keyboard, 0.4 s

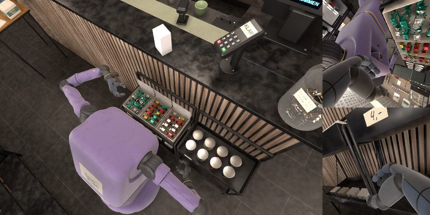R -6 1435 189, -64 52 57, 62 -9 78, 36, tips 17 15 105, 26 66 106, 7 66 106. L -351 1034 605, 89 -17 -41, 30 -47 83, 34, tips 17 -16 105, 26 -65 107, 7 -65 107. Camera 1889, -9 91 41, 100 10 0

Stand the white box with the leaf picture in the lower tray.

R> a96 r24 w19 k3 q8 j9
